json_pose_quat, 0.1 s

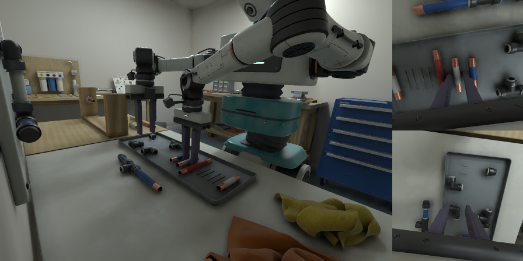R 384 -263 87, 0 0 -100, -100 3 0, 40. L 325 -78 20, 0 0 -100, 2 -100 0, 29. Base. Camera 715 339 282, -68 -68 -27, -72 69 5
{"right": {"position": [0.384, -0.263, 0.087], "rotation": [0.002, -0.697, 0.717, 0.000], "gripper": 0.040}, "left": {"position": [0.325, -0.078, 0.020], "rotation": [0.002, -1.000, -0.008, 0.001], "gripper": 0.029}, "base": [0.000, 0.000, 0.000]}

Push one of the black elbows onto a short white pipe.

{"left": {"rotation": [-0.003, -1.000, -0.008, 0.001], "gripper": 0.000}}
